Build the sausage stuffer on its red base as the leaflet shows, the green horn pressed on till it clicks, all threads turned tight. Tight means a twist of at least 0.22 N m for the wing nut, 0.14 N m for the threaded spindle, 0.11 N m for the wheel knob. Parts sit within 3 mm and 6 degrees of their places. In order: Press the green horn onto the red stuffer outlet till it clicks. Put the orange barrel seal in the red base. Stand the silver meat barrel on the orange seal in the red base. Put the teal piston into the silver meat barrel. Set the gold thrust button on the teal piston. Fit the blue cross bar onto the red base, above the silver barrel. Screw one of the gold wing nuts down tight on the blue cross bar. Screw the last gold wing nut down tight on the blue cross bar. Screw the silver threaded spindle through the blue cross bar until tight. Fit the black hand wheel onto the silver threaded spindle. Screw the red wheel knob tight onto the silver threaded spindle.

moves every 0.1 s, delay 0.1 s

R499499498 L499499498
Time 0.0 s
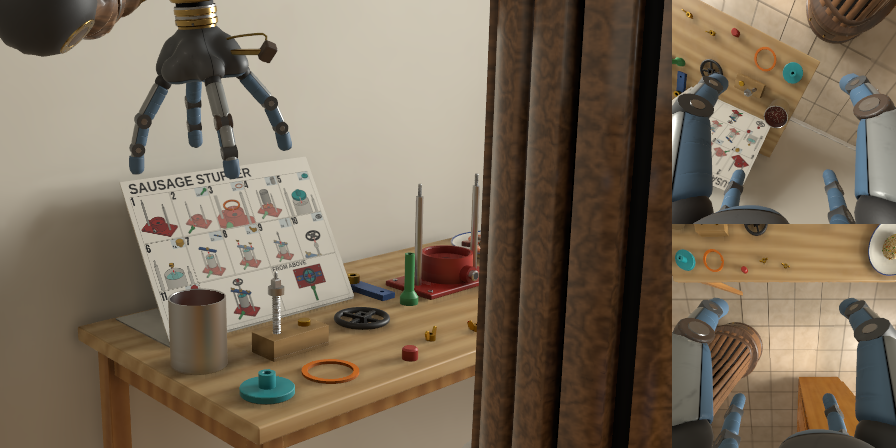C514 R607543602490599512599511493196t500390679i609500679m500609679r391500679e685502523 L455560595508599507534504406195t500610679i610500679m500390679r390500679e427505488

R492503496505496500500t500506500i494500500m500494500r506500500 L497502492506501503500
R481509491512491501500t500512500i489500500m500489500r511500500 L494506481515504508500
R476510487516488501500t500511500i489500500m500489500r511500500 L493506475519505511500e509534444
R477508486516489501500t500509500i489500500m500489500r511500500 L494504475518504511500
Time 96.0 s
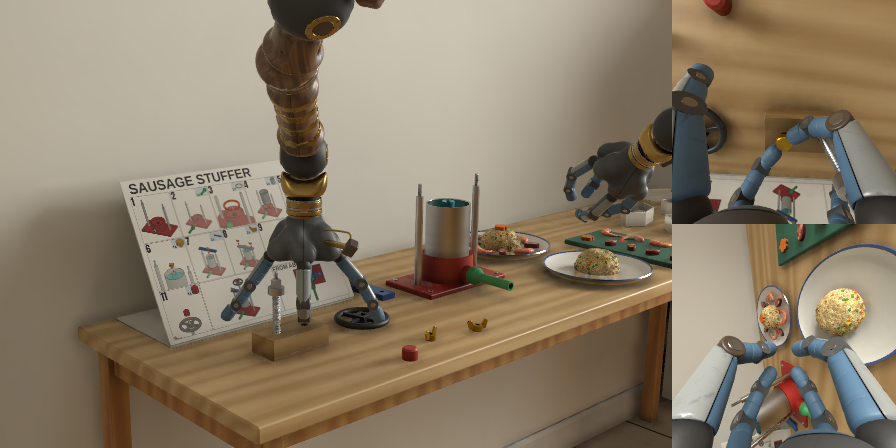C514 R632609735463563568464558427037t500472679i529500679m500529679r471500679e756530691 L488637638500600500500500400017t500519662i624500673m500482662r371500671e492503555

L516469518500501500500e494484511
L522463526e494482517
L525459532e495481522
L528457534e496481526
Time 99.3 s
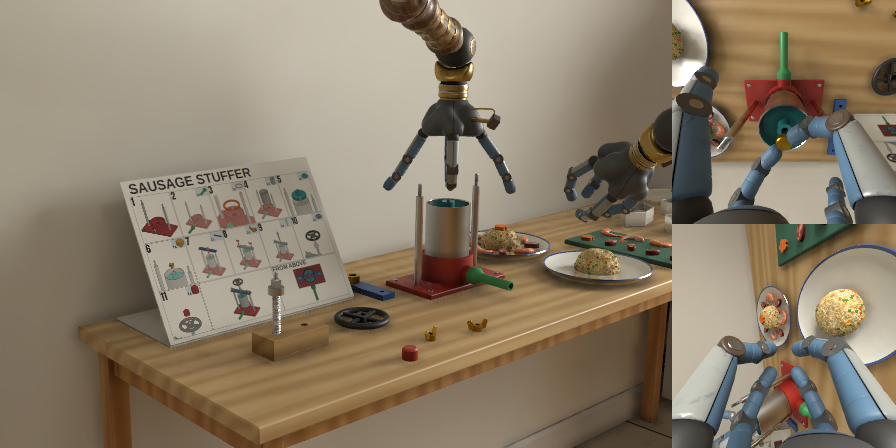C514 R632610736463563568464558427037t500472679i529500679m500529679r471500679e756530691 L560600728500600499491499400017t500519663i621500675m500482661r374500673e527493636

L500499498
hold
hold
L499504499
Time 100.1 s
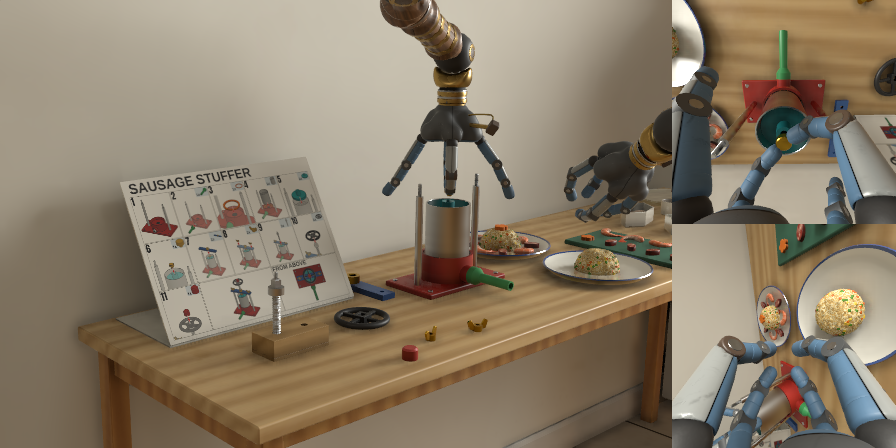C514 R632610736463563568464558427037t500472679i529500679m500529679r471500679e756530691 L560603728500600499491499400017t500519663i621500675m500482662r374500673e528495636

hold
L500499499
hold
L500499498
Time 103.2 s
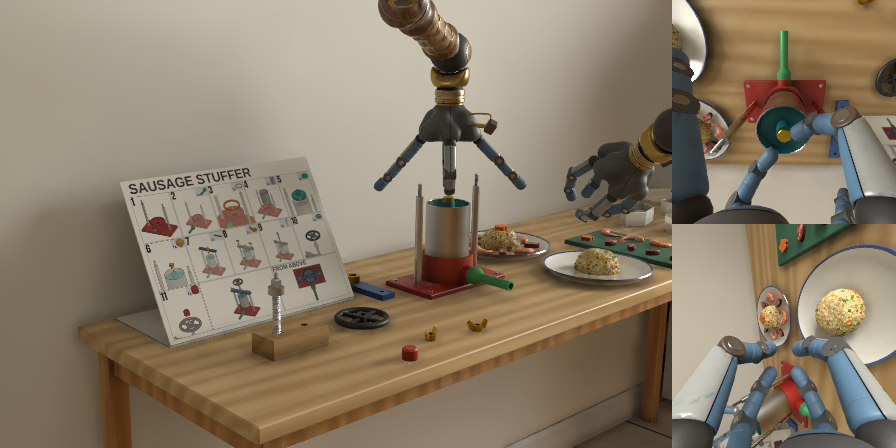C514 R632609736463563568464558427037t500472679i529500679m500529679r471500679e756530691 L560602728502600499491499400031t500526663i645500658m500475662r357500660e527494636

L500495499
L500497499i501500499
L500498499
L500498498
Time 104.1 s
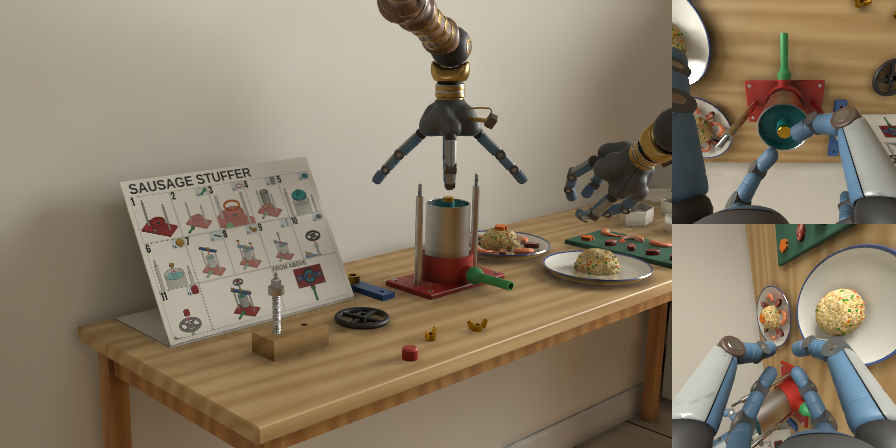C514 R632610736463563568464558427037t500472679i529500679m500529679r471500679e756530691 L560600728501600500491500400031t500526663i646500657m500475662r354500658e523493633

L486485475517499507500e461485463
L485483473520498507500e462485459
L484483471522498508500e466484460
L484483470522499509500e470492457
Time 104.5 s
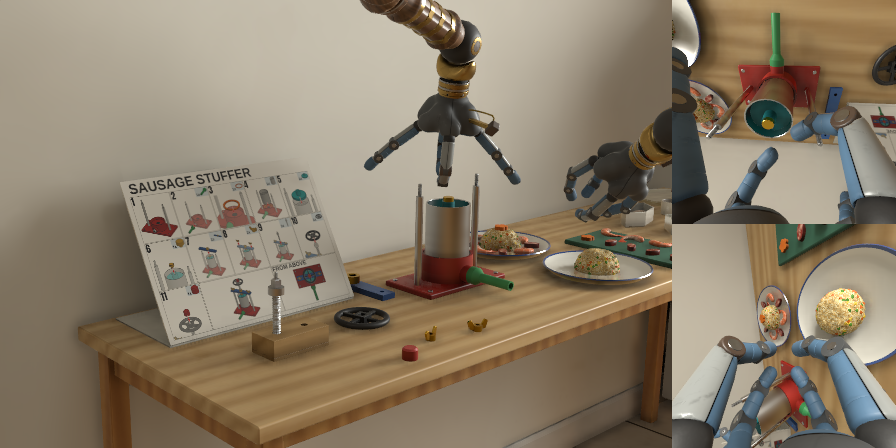C514 R632610735463563568464558427037t500472679i529500679m500529679r471500679e756530691 L553593719490595528493528404031t500526663i646500657m500475662r354500658e506485615

L485483471522499508500e475506453
L485484471522498508500e479519448
L482484468522497508500e483526443
L479485465522497508500e487530438
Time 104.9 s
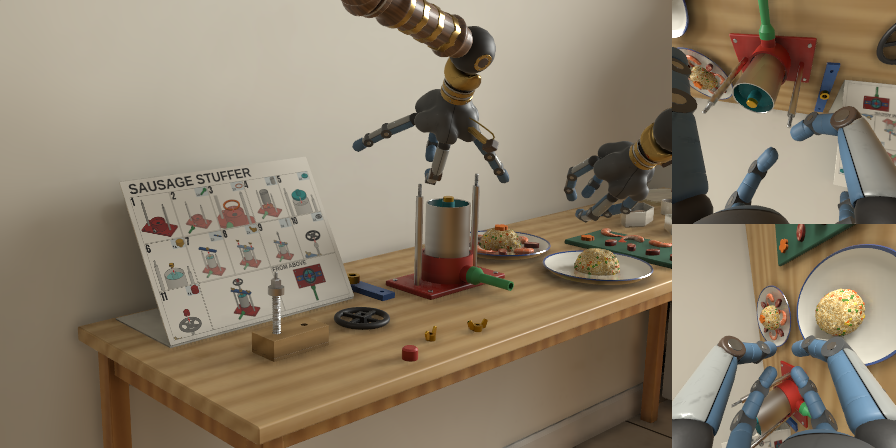C514 R632610736463563568464558427037t500472679i529500679m500529679r471500679e757530691 L545585707478579557489556418031t500526663i646500657m500475662r354500657e495491592

L476486463521496508500e491531434
L472495457514493505500e495524439
L468507451505491503500e497515446
L467520450500491503500e499510454
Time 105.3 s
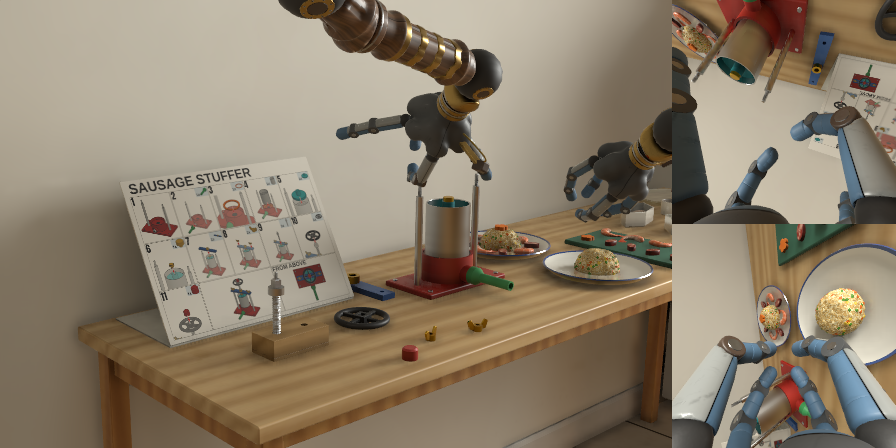C514 R632609735463563568464558427037t500472679i529500679m500529679r471500679e757530691 L534581690467561572490574433031t500526663i646500657m500475662r354500657e492500565

L468528451497492504500e501508462
L469530452496493505500e502506467
L470530455496493505500e502505471
L476525463496495504500e503505478
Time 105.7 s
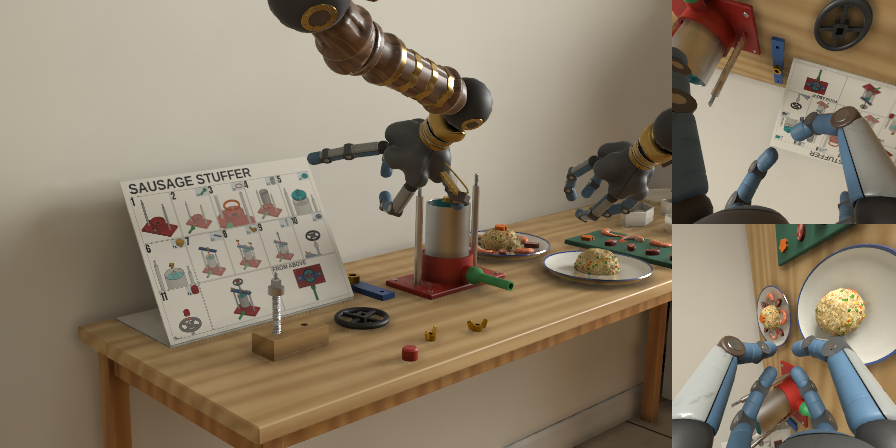C514 R632610736463563568464558427037t500472679i529500679m500529679r471500679e756530691 L519592669456561566493571430031t500526663i646500657m500475662r354500657e492503549

L483518472497496503500e502503484
L491509485
L498503495
hold
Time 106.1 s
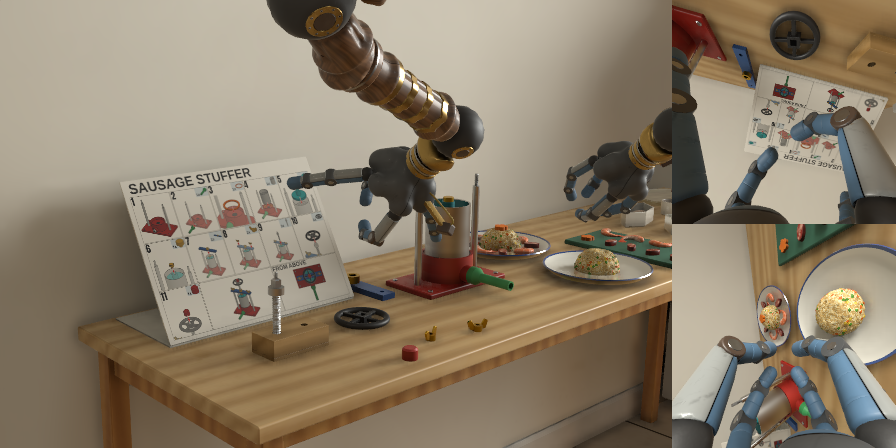C514 R632609735463563568464558427037t500472679i529500679m500529679r471500679e756530691 L512599659451561562494569428031t500526663i646500657m500475662r354500657e493504544

hold
hold
hold
hold
L501499500
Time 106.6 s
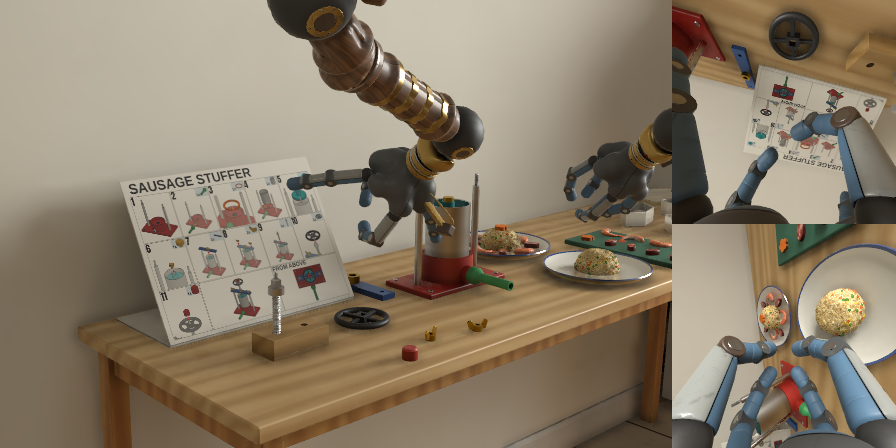C514 R632609735463563568464558427037t500472679i529500679m500529679r471500679e756530691 L513599659451561562494568427031t500526663i646500657m500475662r354500657e493504544

hold
hold
hold
B503499505
B512499519
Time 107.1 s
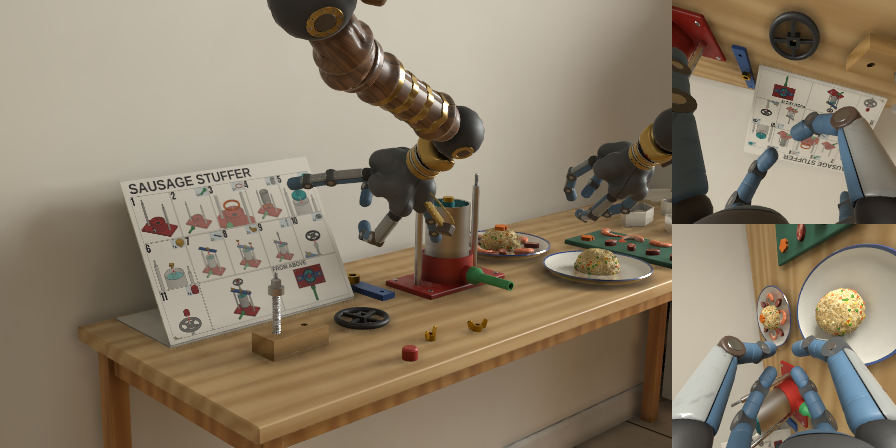C514 R632609736463563568464558427037t500472679i529500679m500529679r471500679e756530692 L513599660450561562494568427031t500526663i646500657m500475662r354500657e493504544

B523499536
B530499547
R497501501500501499500 B530499547
B524499537
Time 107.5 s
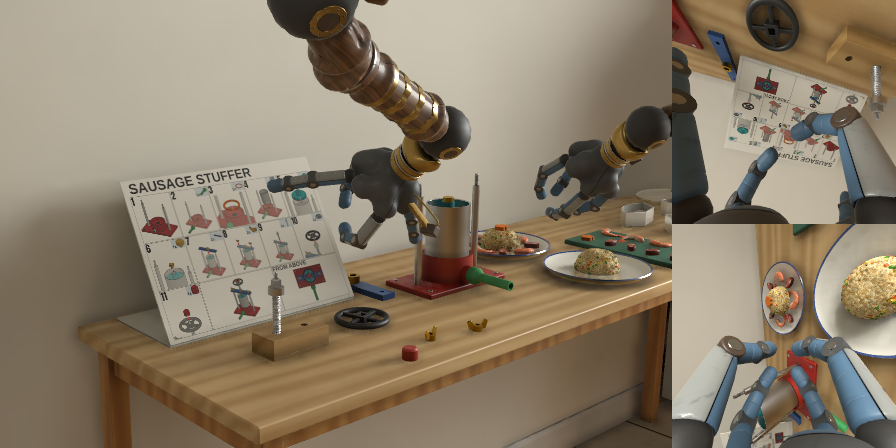C514 R608610740455563563473558423037t500472679i529500679m500529679r471500679e733530713 L498599651444561556503568427031t500526663i646500657m500475662r354500657e491504533

L502498497 B512499519
hold
hold
hold
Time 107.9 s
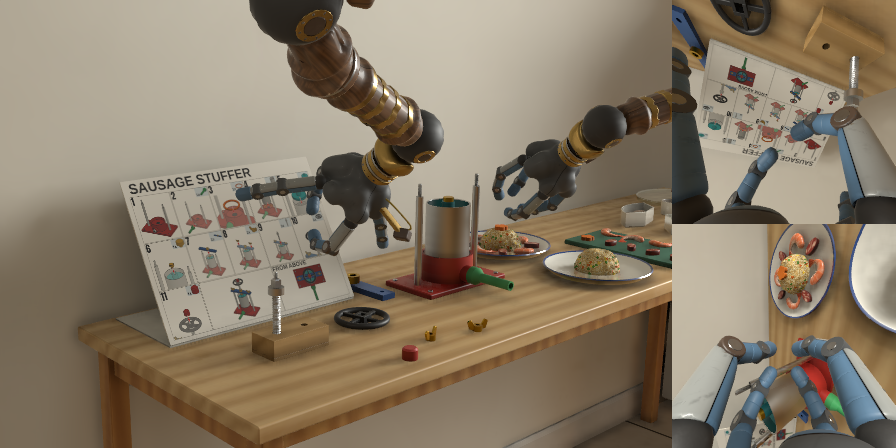C514 R597609741453563561476558422037t500472679i529500679m500529679r471500679e727530717 L491599647441561553506569427031t500526663i646500657m500475662r354500657e491504529

hold
hold
hold
hold
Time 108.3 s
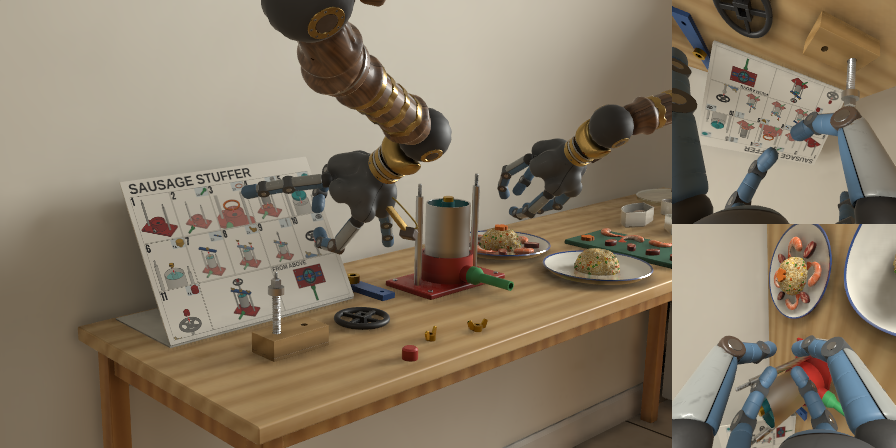C514 R597610741453563561476558422037t500472679i529500679m500529679r471500679e726530718 L492600647441561553506568427031t500526663i646500657m500475662r354500657e491504530

hold
hold
R494487497498500499500
R484474496496499498500
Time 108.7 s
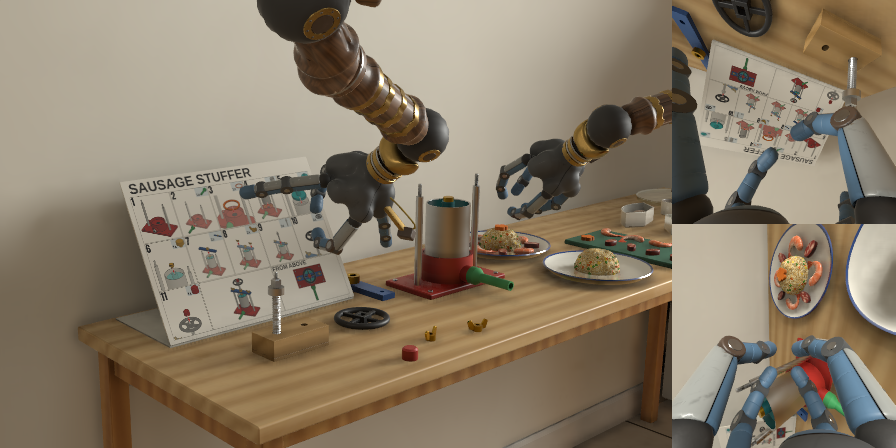C514 R597609741453564561476558422037t500472679i529500679m500529679r471500679e726530719 L492599646441561553506569427031t500526663i646500657m500475662r354500657e491504530

R475461494493499497500
R470453493492499496500e472491526
R467449491491499496500e466492526
R465450490489498496500e459492527
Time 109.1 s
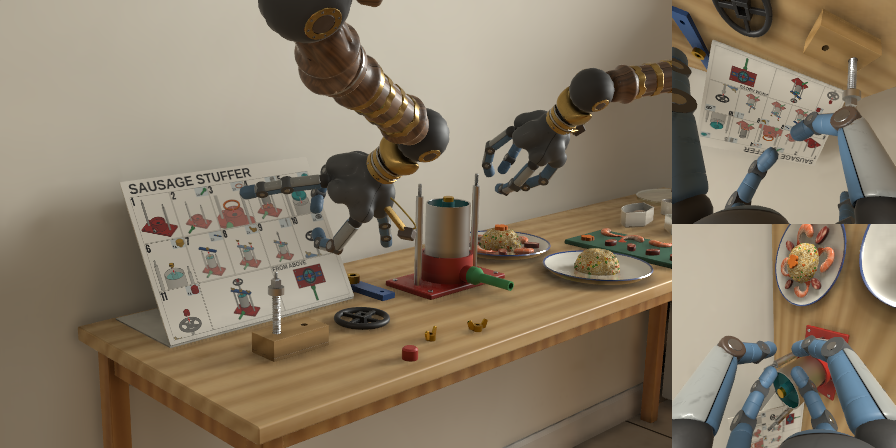C514 R586592738455572553480550416037t500472679i529500679m500529679r471500679e715525729 L492599647441561553506568427031t500526663i646500657m500475662r354500657e491504530

R461455490487498495500
R455463489485498493500
R449476488481497492500
R445490487479496492500
